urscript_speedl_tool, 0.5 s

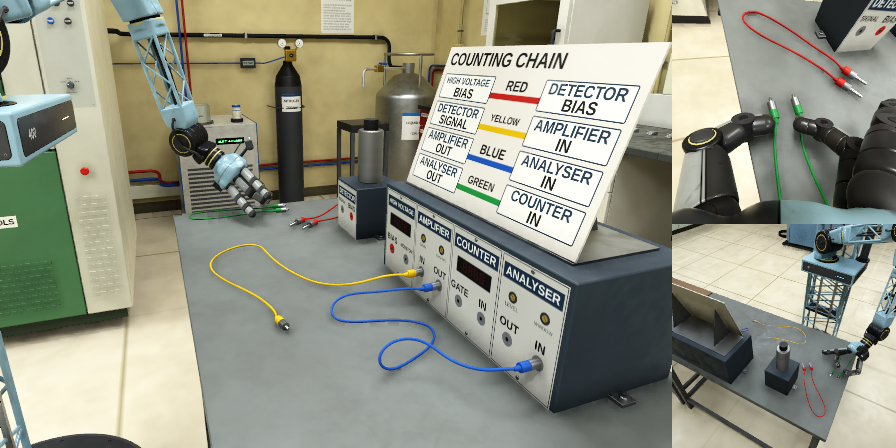R -189 390 1305, 78 61 -9, 0 -15 -99, 22, tips 0 -23 158, 30 122 159, 0 22 160, -30 125 157. Camera 418, 0 33 94, 100 0 0

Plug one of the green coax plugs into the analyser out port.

speedl(in_tool([0.000, -0.018, 0.015, 0.10, 0.02, -0.09]), a=5)
rq_move(218)
set_thumb([0.000, 0.000, 0.000])
set_index([0.000, 0.000, 0.000])
set_middle([0.000, 0.000, 0.000])
set_ring([0.000, 0.000, 0.000])
